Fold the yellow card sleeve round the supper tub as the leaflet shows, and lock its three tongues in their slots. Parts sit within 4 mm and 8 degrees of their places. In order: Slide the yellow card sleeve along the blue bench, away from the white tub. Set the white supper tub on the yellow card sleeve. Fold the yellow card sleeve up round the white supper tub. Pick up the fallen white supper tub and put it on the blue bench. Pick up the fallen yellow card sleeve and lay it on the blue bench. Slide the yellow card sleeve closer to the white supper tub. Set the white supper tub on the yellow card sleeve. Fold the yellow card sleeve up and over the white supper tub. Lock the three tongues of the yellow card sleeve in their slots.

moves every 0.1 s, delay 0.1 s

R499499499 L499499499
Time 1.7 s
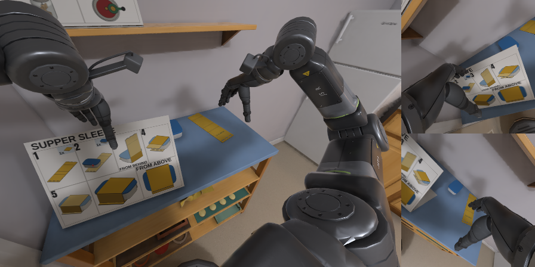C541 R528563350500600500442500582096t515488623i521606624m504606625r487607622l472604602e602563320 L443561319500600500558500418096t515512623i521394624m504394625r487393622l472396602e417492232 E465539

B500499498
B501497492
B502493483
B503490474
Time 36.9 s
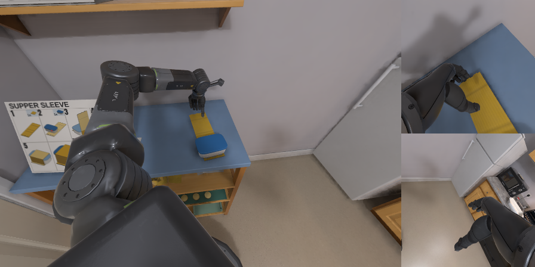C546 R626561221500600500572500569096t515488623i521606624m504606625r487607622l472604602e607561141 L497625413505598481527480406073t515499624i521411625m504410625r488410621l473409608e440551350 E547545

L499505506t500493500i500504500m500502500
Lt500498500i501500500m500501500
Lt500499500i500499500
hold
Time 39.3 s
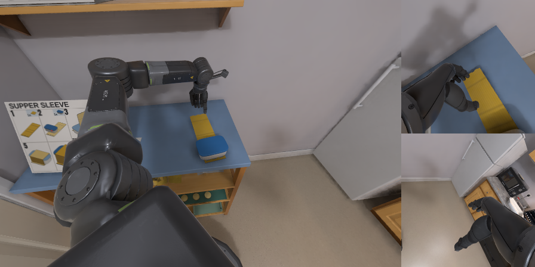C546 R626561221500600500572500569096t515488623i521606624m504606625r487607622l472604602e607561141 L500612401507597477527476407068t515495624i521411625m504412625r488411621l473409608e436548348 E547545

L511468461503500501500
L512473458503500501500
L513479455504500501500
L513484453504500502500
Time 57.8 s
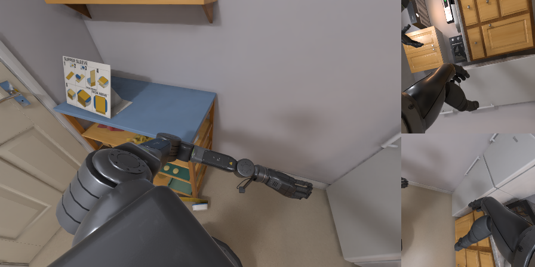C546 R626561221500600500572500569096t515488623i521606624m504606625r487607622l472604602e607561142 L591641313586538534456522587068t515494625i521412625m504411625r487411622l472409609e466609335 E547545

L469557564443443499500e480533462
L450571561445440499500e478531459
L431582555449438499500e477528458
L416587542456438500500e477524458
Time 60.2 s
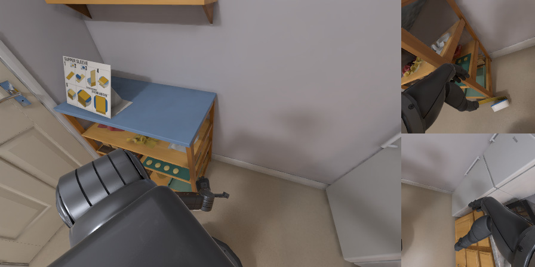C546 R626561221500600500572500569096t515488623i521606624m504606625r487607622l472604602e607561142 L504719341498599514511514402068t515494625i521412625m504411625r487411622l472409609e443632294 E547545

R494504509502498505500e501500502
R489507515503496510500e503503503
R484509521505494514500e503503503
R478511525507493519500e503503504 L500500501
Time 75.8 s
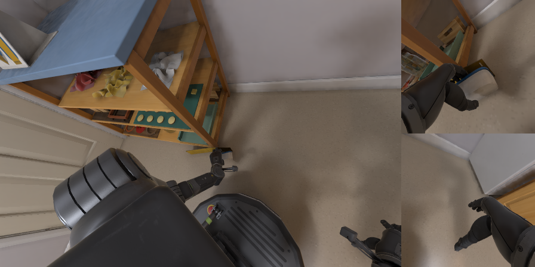C559 R578684219500600499584501554096t515488623i521606624m504606625r487607622l472604602e526616135 L445732304497598519516519403063t515492625i521414625m504414625r487413622l472411609e421622244 E547545

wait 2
Lt500496500i500506500m500506500r500506500l500505500
Lt500491500i500511500m500511500r500511500l500510500
Lt500490500i500512500m500512500r500512500l500511500
Lt500490500i500512500m500512500r500512500l500510500
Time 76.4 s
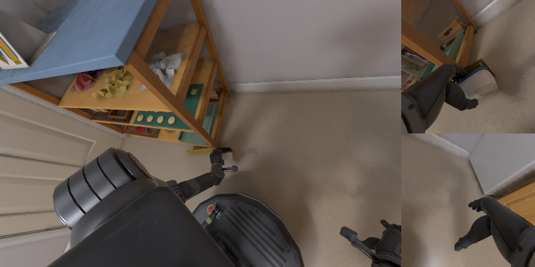C559 R578684219500600499584501554096t515488623i521606624m504606625r487607622l472604602e526616135 L445732304496598519516519403055t515489625i521419625m504419625r487418622l473416610e421622245 E547545

Lt500490500i500498500m500498500r500512500l500511500
Lt500496499i500502500m501501500r500505500l500506500
Lt501482496i500509498m501503498r500502499
Lt501471491i499517496m501509497r501506498l500501500
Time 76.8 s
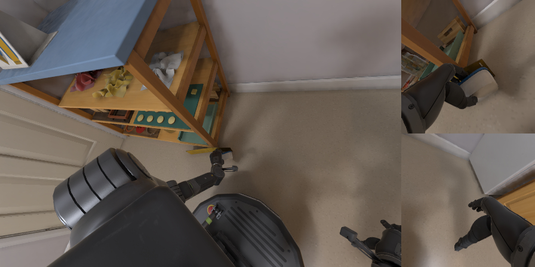C559 R578684219500600499584500554096t515488623i521606624m504606625r487607622l472604602e526616135 L445732304496598519516519403044t516483625i521424626m504425626r487428622l473429609e421622245 E547545

Lt502467490i499518495m500509497l500502500
Lt501466489i499520495m500511498r501505499
hold
Ll500503499
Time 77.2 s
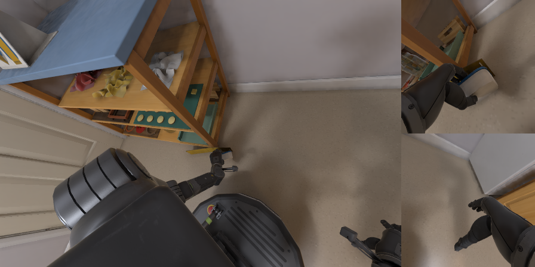C559 R578684219500600499584500554096t515488623i521606624m504606625r487607622l472604602e526616135 L445732304496598519516519403040t517481624i520426625m504427625r487428622l472430610e421622245 E547545

Lr500505499
L500498500
L500491499
L500483497
L500477497
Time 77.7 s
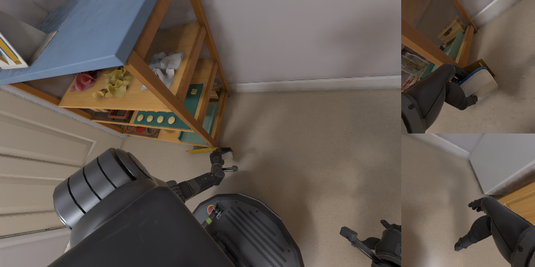C559 R578684219500600499584501554096t515488623i521606624m504606625r487607622l472604602e526616135 L445731304497598518516519403040t518481624i520426625m504427625r487429622l472431609e421622244 E547545

L500476496
L500476497
L500479496
L500486498t499466489l501502500
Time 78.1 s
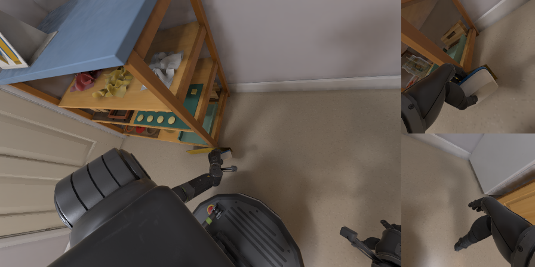C559 R578684219500600499584500554096t515488623i521606624m504606625r487607622l472604602e526616135 L445724303496598518516519403040t518481624i520426625m504427625r487429622l472431609e414619238 E547545

L500493499
hold
hold
hold
L500486500
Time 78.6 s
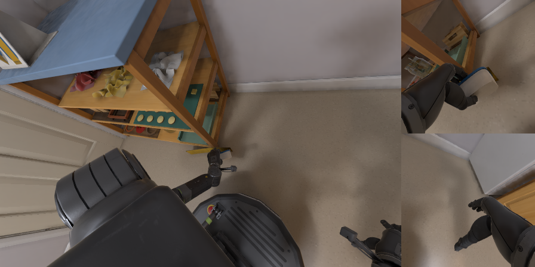C559 R578684219500600499584500554096t515488623i521606624m504606625r487607622l472604602e526616135 L445719302496598519516519403040t517481624i520426625m504427625r487429622l472431609e412617236 E547545

L500474500t498466489i501520495
L499463498e479486489
L499460496e477484489
L498459492e477483487
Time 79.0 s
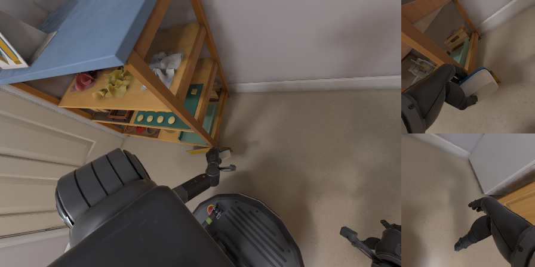C559 R578684219500600499584500554096t515488623i521606624m504606625r487607622l472604602e526616135 L445714302497598519516519403040t517482624i521426625m504427625r487429622l472431609e407614233 E547545

L497459488e478482484
L496460483e479480482
L496459481e481478481
L496460479e482477481
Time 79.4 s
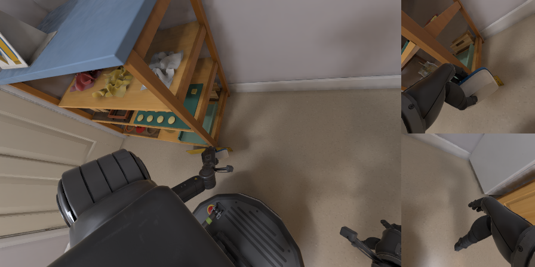C559 R578683219500600499584501555096t515488623i521606624m504606625r487607622l472604602e526616135 L444698299496598518517519403040t517482624i522427625m504428625r487429622l473431609e399607227 E547545

L496462480e484477482
L496466481e486478484
L496472485e489482488
L498482491
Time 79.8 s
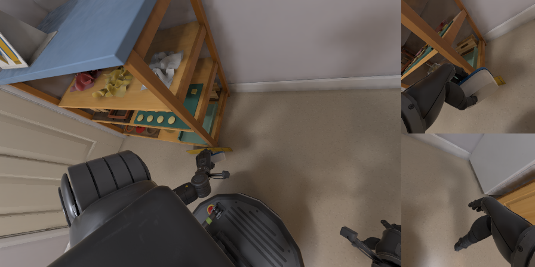C559 R578684219500600499584500554096t515488623i521606624m504606625r487607622l472604602e526616135 L443682290496598519516519403040t517482624i522427625m504428625r487429622l473431609e392598220 E547545

hold
hold
hold
hold
B500501505
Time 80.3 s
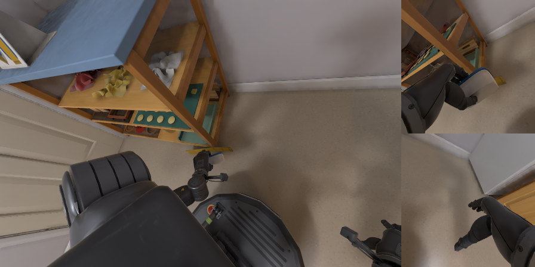C559 R578683219500600499584500555096t515488623i521606624m504606625r487607622l472604602e526616135 L442677288496598519516519403040t517482624i522427625m504428625r487429622l473431609e390595218 E547545

B500503514
B500505525
B500506536
B501508545
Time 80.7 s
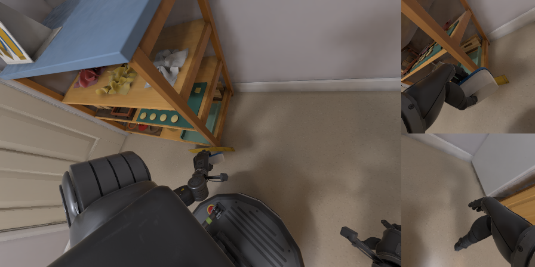C559 R578683219500600500584500555096t515488623i521606624m504606625r487607622l472604602e526616135 L442677288496598519516519403040t517482624i522427625m504428625r487429622l473431609e390595218 E547545

B501510554
B500511561
B500512568
Lt497466489m500510497l501502500 B500514574
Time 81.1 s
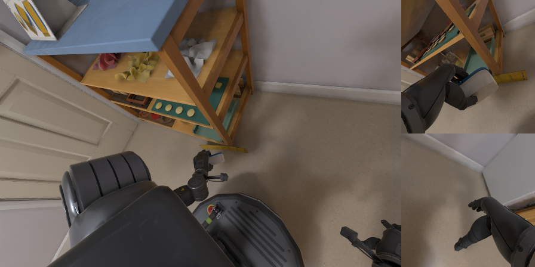C559 R578683219500600499584501555096t515488623i521606624m504606625r487607622l472604602e526616135 L442677288496598519516519403040t517482624i522427625m504428625r487429622l473431609e390595217 E547545

B500515577
B500515581
B500515582
B500515582
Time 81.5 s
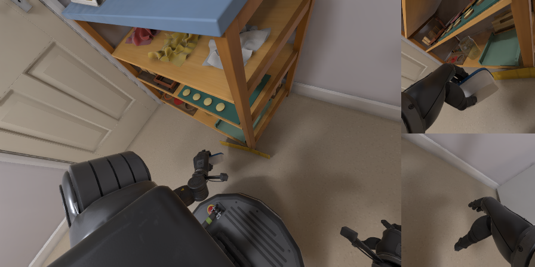C559 R578683219500600499584501555096t515488623i521606624m504606625r487607622l472604602e527616138 L442677288496598519516519403040t515482624i522427625m504428625r487429622l473430609e389595216 E547545

B500515581
B500514578
Lt500465490i499518496m501509497l501502500 B500513573
B500512569
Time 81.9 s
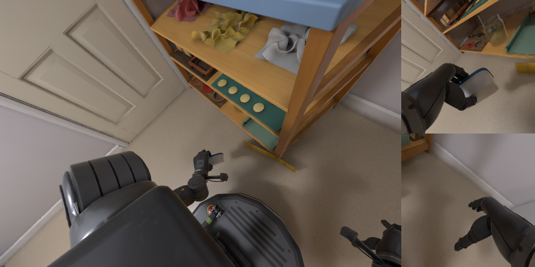C559 R578683219500600499584501555096t515488623i521606624m504606625r487607622l472604602e527616138 L442678288497598519516519403040t515482624i522427625m504428625r487429622l473430609e389595216 E547545

B501512563
B501510554
B500508545
L500498499 B500507537
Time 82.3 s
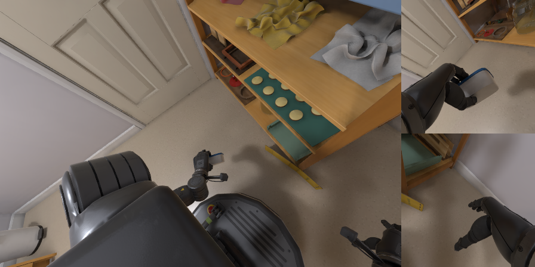C559 R578683219500600499584501555096t515488623i521606624m504606625r487607622l472604602e527616135 L442678288497598519516519403040t515483624i521427626m504428625r487429622l473430609e390595217 E547545

B500505527
B500503516
Lt501465489i499518495l500502500
hold
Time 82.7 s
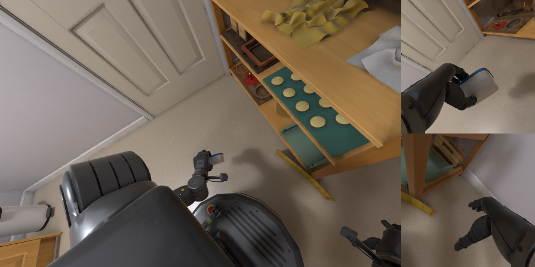C559 R578683219500600499584500555096t515488623i521606624m504606625r487607622l472604602e527616135 L442678287497598519516519403040t515483624i521427626m504428625r487429622l473430609e390595217 E547545

hold
hold
R500500502m500499500
R498507510t500506501i500494501m500494500r500494500l500496502
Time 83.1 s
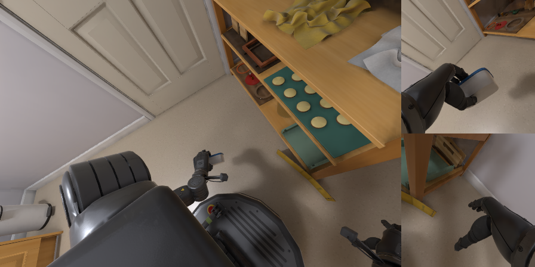C559 R578683219500600499584500555096t515488623i521606624m504606625r487607622l472604602e526616135 L442678288497598519516519403040t516483624i520427626m504428625r487429622l473430609e390595218 E547545

R496514521500501500500t500511501i500489501m500488500r500488500l500491504
R494522531t500511501i500488501m500488500r500488500
R493526538500501500500t500512500i500488500m500488500r500488500e508515535
R493529541501501500500t500512500i500489500m500488500r500488500l501495503e519513535
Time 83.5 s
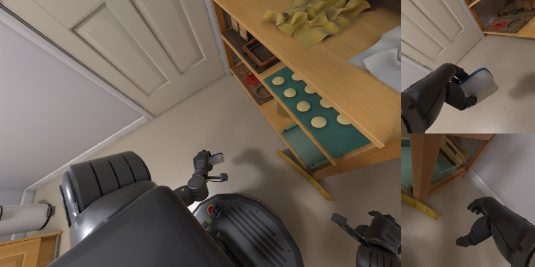C559 R576688225500600499584501554083t515498624i521595626m504596625r488596622l472597606e525619143 L442678288496598519516519403040t516483624i520427626m504428625r487429622l473430609e390595218 E547545

R493530540t500512500i500489500m500488500r500488500l501490503e523511535
R492530537501502500500t500513500i500489500m500488500r500488500l501486503e520509536 Lt502465489m500509497
R492531533t500511500i500488500m500488500r500488500l500484501e520507536
R493531526t500510500i500488500m500489500r500489500l500488500e520504533
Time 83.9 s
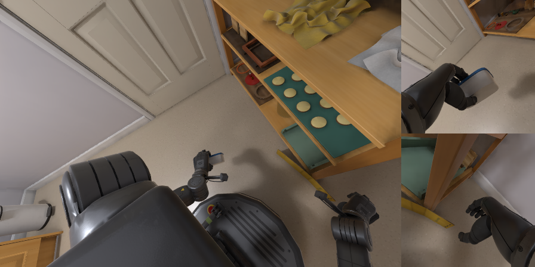C559 R573702242500600500585500552051t515514624i521580626m504580625r488580622l473584609e532624157 L442678287496598519516519403040t516482624i520427626m504428625r487429622l473430609e390595217 E547545

R494531521500501499500t500508500i500494500m500495500r500495500l500491500e513503531
R495528516t500502500i500496500m500496500r500496500
R495524513t500503500
R497513508t500502499i500497499
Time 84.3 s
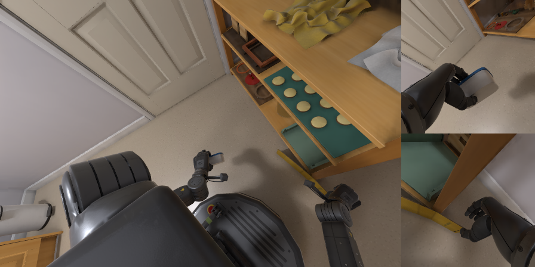C559 R571713250500600500586500551035t515522624i521571626m504572625r488572622l473573609e537625170 L442678287496598519516519403040t516482624i520427626m504428625r487429622l473430609e390595217 E547545

Rt501510498i500494499m500497499
R500499500t500501500i500499500m500499500
Ri500502501m500501500
Rm500501500
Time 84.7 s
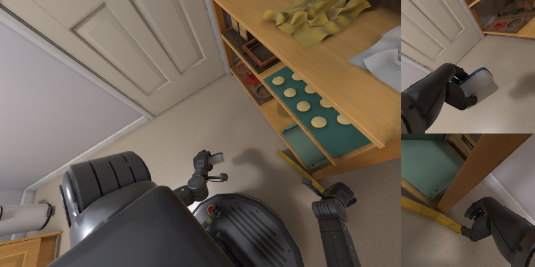C559 R570716252500600500586500551025t516528623i521566625m504569625r488570622l473572609e536625174 L442677287497598519517519403040t516482624i520427626m504428625r487429622l473430609e390595217 E547545

Ri500502500m500501500
hold
R500499499
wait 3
R500507500
R500515500 Lr501504500l499502500
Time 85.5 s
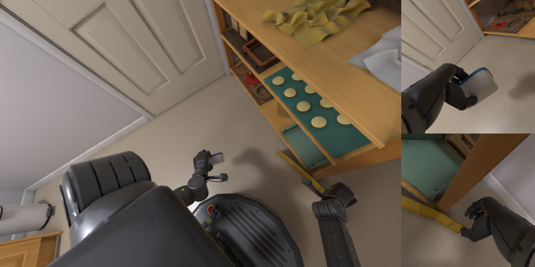C559 R570716252500600500586500551031t515524624i521570625m504570625r488570622l473572609e536625173 L442677287497598519517519403040t516482624i520427626m504428625r487429622l473430609e390595217 E547545

R500520500501501501500
R500520500
R500520501
R500519501 Li500519495r500505499l501501499
